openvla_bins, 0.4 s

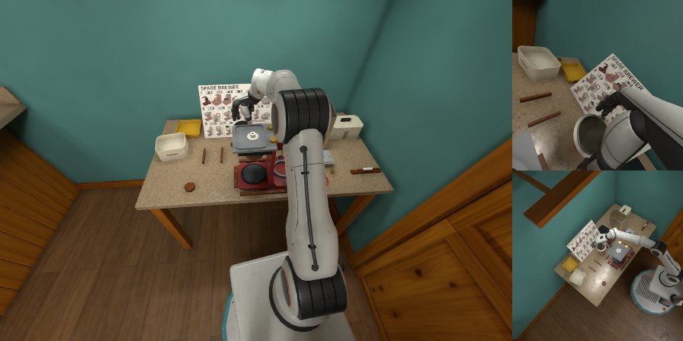R -66 -241 975, 0 65 76, -56 -63 54, 122, tips 22 -4 177, 33 140 179, 9 138 178, -14 57 94, -31 55 84. Base. Camera 786, 0 -64 -77

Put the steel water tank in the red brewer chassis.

128 139 141 129 128 128 213 128 133 129 128 127 129 128 125 128 128 128 126 128 128 127 128 128 128
